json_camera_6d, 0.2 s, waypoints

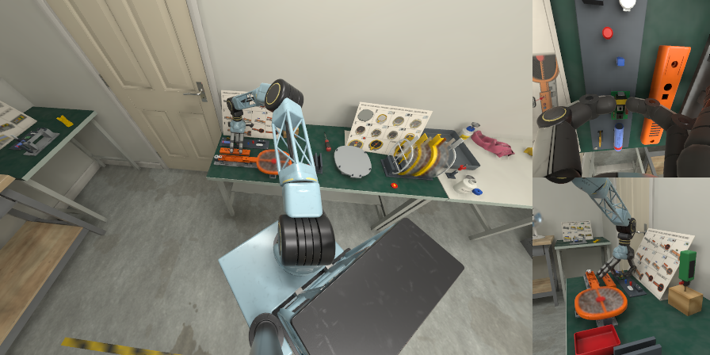R -185 -250 1250, -2 66 75, -10 74 -66, 13, tips 0 -19 158, 30 125 157, 0 16 160, -30 125 157. Camera 913, 0 -57 -82
{"arm": {"position": [-0.185, -0.250, 1.250], "rotation": [0.994, 0.091, -0.055, -0.104, 0.742, -0.662], "gripper": 0.013, "thumb": [0.000, -0.019, 0.158], "index": [0.030, 0.125, 0.157], "middle": [0.000, 0.016, 0.160], "ring": [-0.030, 0.125, 0.157]}}

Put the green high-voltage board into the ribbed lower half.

{"arm": {"position": [-0.184, -0.250, 1.250], "rotation": [0.994, 0.092, -0.055, -0.105, 0.743, -0.661], "gripper": 0.005, "thumb": [0.000, -0.016, 0.158], "index": [0.030, 0.125, 0.157], "middle": [0.000, 0.011, 0.160], "ring": [-0.030, 0.125, 0.157]}}
